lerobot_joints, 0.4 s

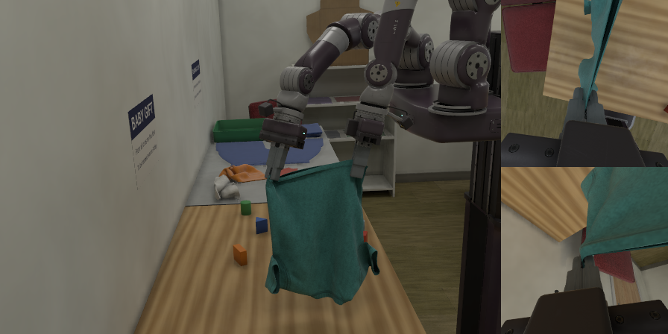R joints -47 60 17 40 0 36 165, 510 289 375, 30 32 -90, -86 49 -11, 4. L joints 21 -12 56 119 -43 1 22, 319 292 374, 25 11 -96, 1 -99 -11, 7. Torso joints 920. Base. Camera 527 1400 734, 3 -96 -29, -100 -1 -5
{"right_j1.pos": -46.7, "right_j2.pos": 60.2, "right_j3.pos": 17.5, "right_j4.pos": 40.0, "right_j5.pos": 0.0, "right_j6.pos": 36.3, "right_j7.pos": 165.1, "right_grip.pos": 4, "left_j1.pos": 20.8, "left_j2.pos": -11.8, "left_j3.pos": 56.0, "left_j4.pos": 118.9, "left_j5.pos": -42.7, "left_j6.pos": 1.2, "left_j7.pos": 21.7, "left_grip.pos": 7, "t1.pos": 919.8, "forward.pos": 0.0, "left.pos": 0.0, "turn_left.pos": 0.0}

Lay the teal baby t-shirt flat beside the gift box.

{"right_j1.pos": -44.5, "right_j2.pos": 59.4, "right_j3.pos": 20.6, "right_j4.pos": 43.3, "right_j5.pos": -0.8, "right_j6.pos": 34.7, "right_j7.pos": 165.4, "right_grip.pos": 6, "left_j1.pos": 13.4, "left_j2.pos": -6.2, "left_j3.pos": 60.3, "left_j4.pos": 114.1, "left_j5.pos": -38.7, "left_j6.pos": 0.9, "left_j7.pos": 24.9, "left_grip.pos": 6, "t1.pos": 919.9, "forward.pos": 0.2, "left.pos": 0.0, "turn_left.pos": 0.0}
